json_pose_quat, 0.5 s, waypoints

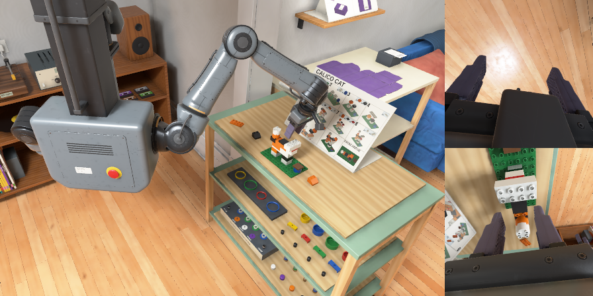R 276 -637 957, 22 20 -95, -68 73 0, 45. L 534 175 602, 0 0 -100, 0 -100 0, 94. Base. Camera -851 -429 1755, 78 5 -62, 8 -100 2
{"right": {"position": [0.276, -0.637, 0.957], "rotation": [0.140, -0.361, 0.920, 0.055], "gripper": 0.045}, "left": {"position": [0.534, 0.175, 0.602], "rotation": [0.000, -1.000, 0.000, 0.000], "gripper": 0.094}, "base": [0.000, 0.000, 0.000]}

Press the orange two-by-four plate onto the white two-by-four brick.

{"right": {"position": [0.423, -0.517, 0.946], "rotation": [0.064, -0.448, 0.891, 0.033]}, "left": {"position": [0.534, 0.176, 0.602]}}
